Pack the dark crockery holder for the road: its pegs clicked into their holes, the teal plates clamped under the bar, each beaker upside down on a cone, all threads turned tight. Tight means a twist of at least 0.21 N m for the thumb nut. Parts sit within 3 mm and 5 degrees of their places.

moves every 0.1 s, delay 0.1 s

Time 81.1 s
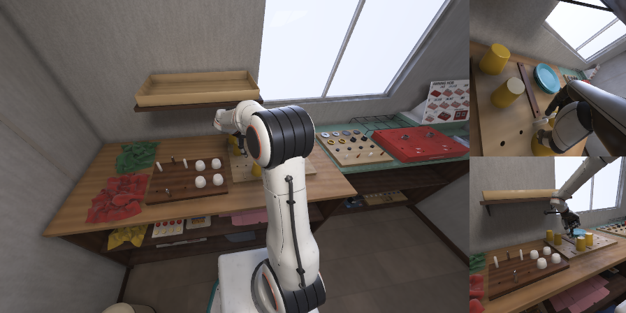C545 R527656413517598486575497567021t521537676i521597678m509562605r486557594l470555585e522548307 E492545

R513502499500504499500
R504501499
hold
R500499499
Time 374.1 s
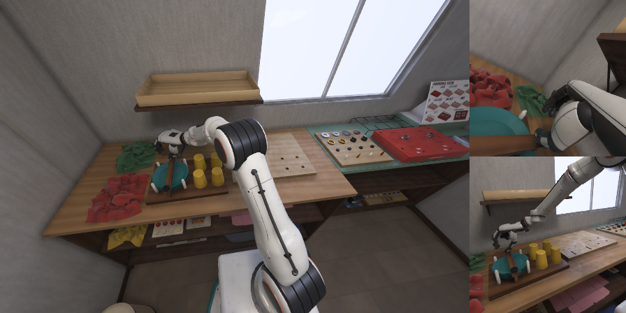C545 R405657413461590517417457535041t527538676i534600678m509600678r486558594l470555585e505561318 E492545

R496500500t493500499
R496500501t494498500
R496500502t494496500
R496501503t494496501
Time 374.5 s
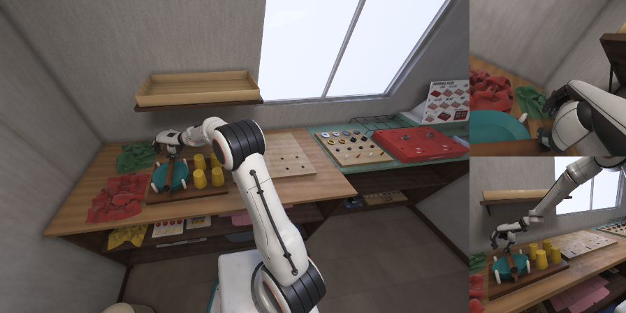C545 R403657413460590517417457535039t523540675i534600678m509600678r486558594l470555585e503561318 E492545

R496501503t494496501
R496501503t493495501
R496501503t493495500
R498501504t494495500
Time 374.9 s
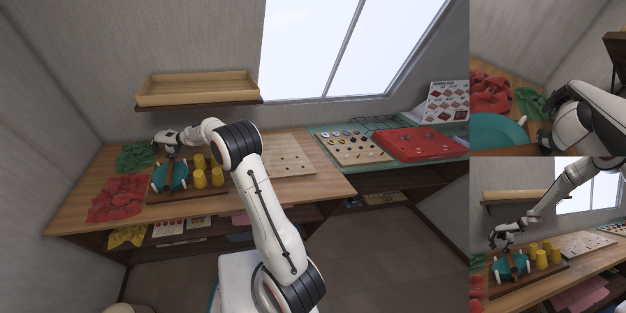C545 R401657413460590517417457535042t522536676i534600678m509600678r486558594l470555585e502563319 E492545

R500501506t494495500
R501500507
R501501507t494494500
R502501508
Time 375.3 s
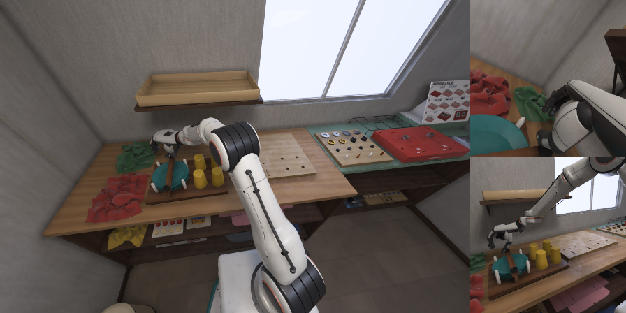C545 R399657415460590517417457535044t522535676i534600678m509600678r486558594l470555585e501564320 E492545

R502501508t494493501
R502501507
R502502506t494492501
R504502506t494491501
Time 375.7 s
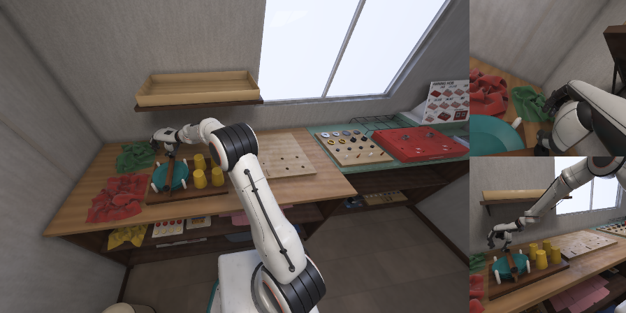C545 R398657418460590517417457536043t521536676i534600678m509600678r486558594l470555585e501566321 E492545

R506502505
R507502505t495490501
R507501505t496489501
R507502504t498488501
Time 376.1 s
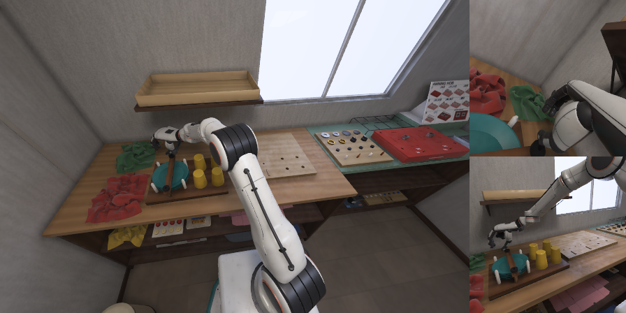C545 R399657420460590517417457536042t519537676i534600678m509600678r486558594l470555585e501567323 E492545

R506502504t499487501
R506502504
R507502503t500487501
R509502501
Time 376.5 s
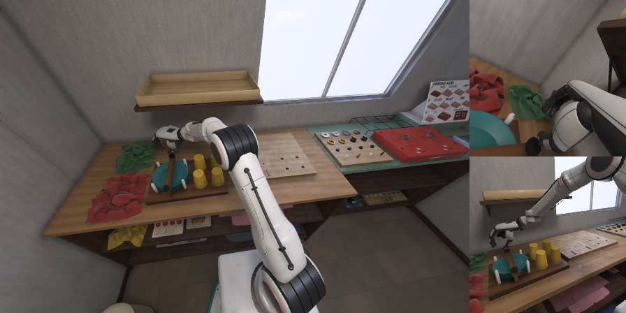C545 R400657422460590517417456535045t518534676i534600678m509600678r486558594l470555585e502568324 E492545

R509502500t501488501
R509502499t502488501
R508502498t503489501
R508502497t504490501
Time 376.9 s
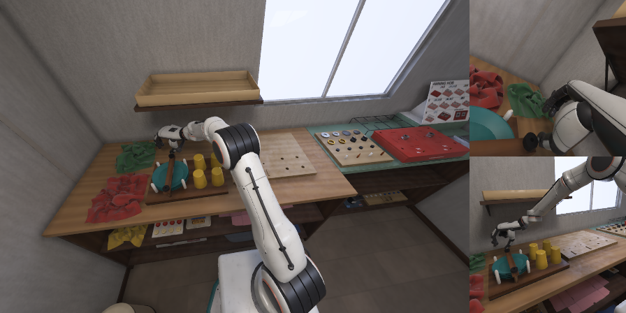C545 R403657423460590518417456535047t518532676i534600678m509600678r486558594l470555585e503567324 E492545

R508502497t505490501
R508502497
R507501496t505491501
R506501494t506492501
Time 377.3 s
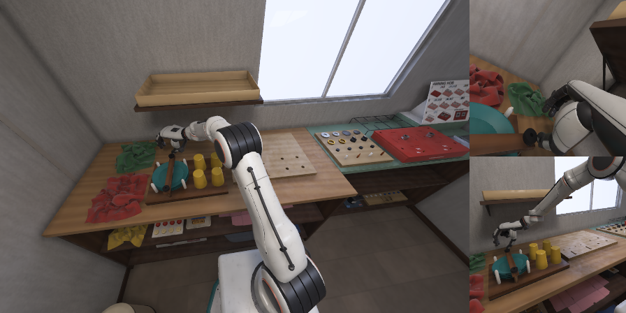C545 R405657423460590518417456535048t518531676i534600678m509600678r486558594l470555585e504566323 E492545

R505500493
R505499493t506501501
R505499493t507503500
R505498494t507505500
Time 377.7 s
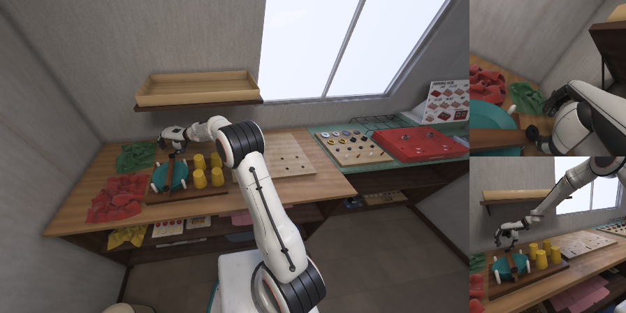C545 R408657421460590518417456535055t519524677i534600678m509600678r486558594l470555585e505565322 E492545

R503498494t506507500
R501499493t504508500
R500499492t504508499
R500498491t505509499
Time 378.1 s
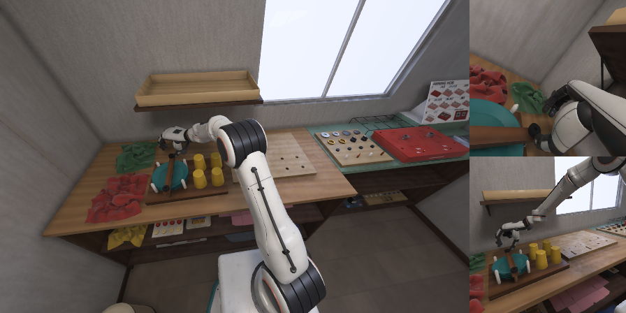C545 R409657419460590518417457535052t521527678i534600678m509600678r486558594l470555585e506563321 E492545

R499498491t506509499
R499498491t507509499
R498498492t507510499
Rt507510498
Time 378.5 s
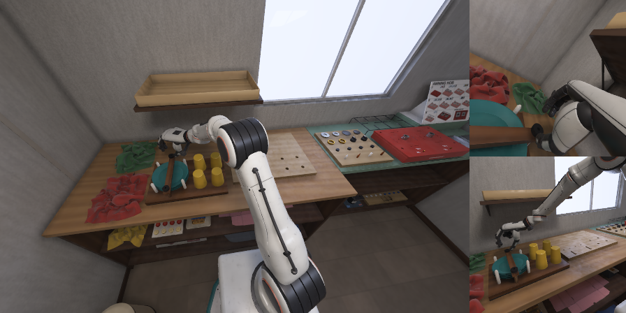C545 R409657417460590517417457535050t520529677i534600678m509600678r486558594l470555585e506562320 E492545

Rt506510498
Rt506511498
hold
R499497497i500501500
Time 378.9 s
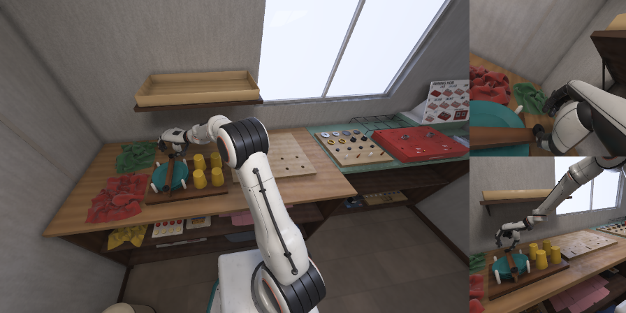C545 R409657416461590517417457535048t521531676i534600678m509600678r486558594l470555585e506561319 E492545

R500491497
R501486499500501501500t505510499
R500487504501504502500t501503500
R499490510502507502500t496495501
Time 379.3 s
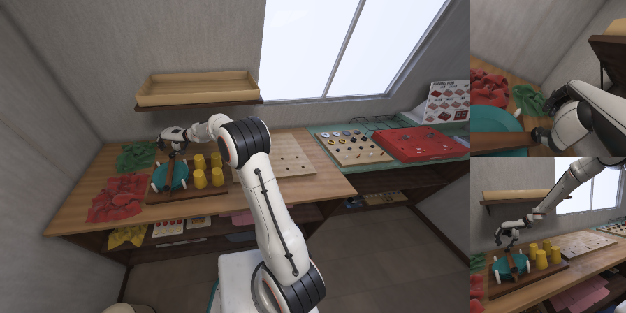C545 R409653416460590518418456536039t527540675i534601678m509600678r486558594l470555585e507560318 E492545

R497493517503511502500t495492501
R497494522504516501500
R499497520503518499500
R501498515502518497500
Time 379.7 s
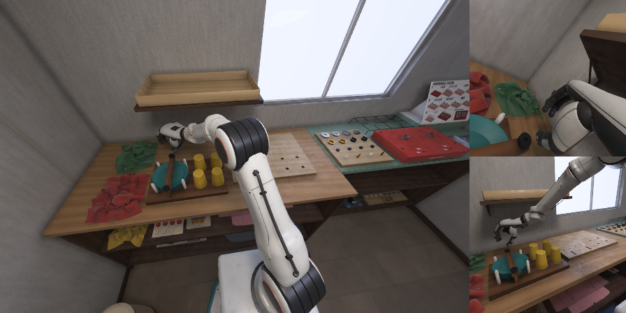C545 R408651425463588528426453549046t522533676i534601678m509600678r486558594l470555585e505559316 E492545

R502497508500517495500
R502496500498516492500
R500494493496514491500
R500493488494512490500
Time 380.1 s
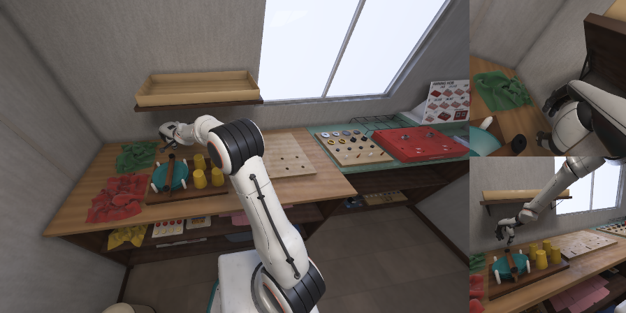C545 R409651427478592533437461567046t522533676i534601678m509600678r486558594l470555585e502558313 E492545

R501496484491509490500
R501502481487506490500
R502510482485503491500
R503516485484500493500
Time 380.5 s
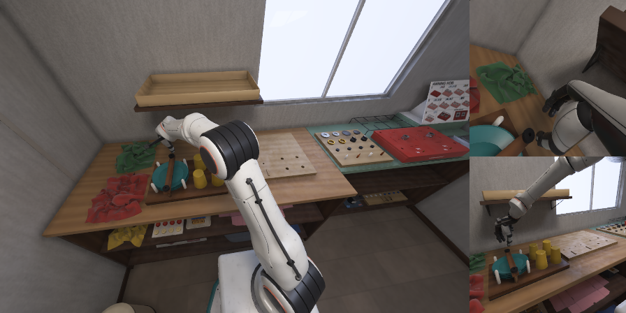C545 R410652420495598520442481579046t522533676i534601678m509600678r486558594l470555585e499557309 E492545

R502518488486498496500
R501515493490498499500
R501509497494499500500
hold
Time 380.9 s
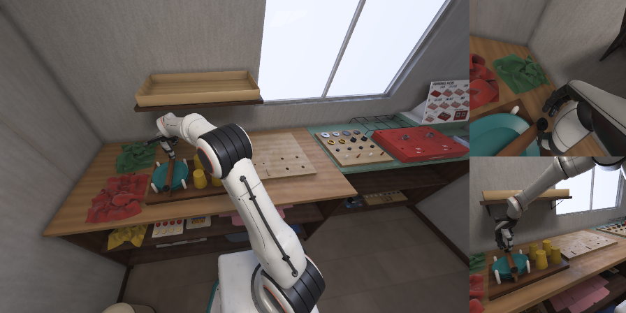C545 R411659415500600501440499580046t522533676i534601678m509600678r486558594l470555585e496562313 E492545

hold
R502498499
Rt499502500i500497500m500497500
R502502499t499505500i500495500m500495500
R502505499m500495500
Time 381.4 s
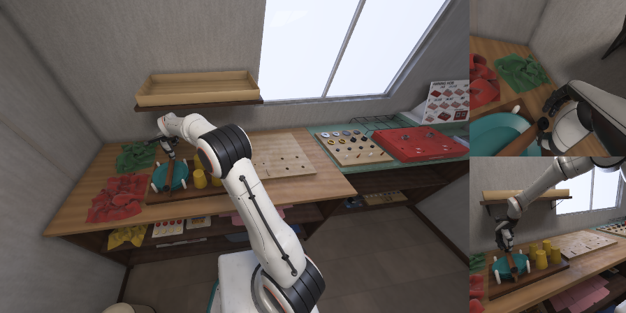C545 R411660415500600500440500580046t522533676i534600678m509600678r486558594l470555585e496562314 E492545

R502504499t500504500i500495500m500495500
Rt500503500i500495500m500495500
Rt500503500i500495500m500495500
Rt500503500i500495500m500495500
